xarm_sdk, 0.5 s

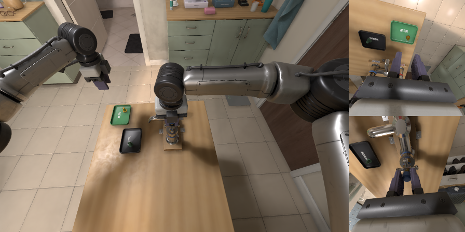R 489 -11 178, 0 0 -100, 1 -100 0, 20. L 656 249 209, 0 0 -100, 100 1 0, 26. Base. Camera 231 -4 587, 56 -4 -83, -6 -100 0
right.set_servo_cartesian([488.6, -10.7, 177.8, -179.9, 0.0, 0.6])
right.set_gripper_position(178)
left.set_servo_cartesian([656.3, 249.3, 208.5, 179.8, 0.0, 90.4])
left.set_gripper_position(239)
base.move(0.0, 0.0, 0.0)

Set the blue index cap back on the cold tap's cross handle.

right.set_servo_cartesian([487.7, -11.4, 165.0, -179.9, 0.0, 0.6])
right.set_gripper_position(0)
left.set_servo_cartesian([656.2, 249.1, 208.4, 179.9, 0.1, 90.4])
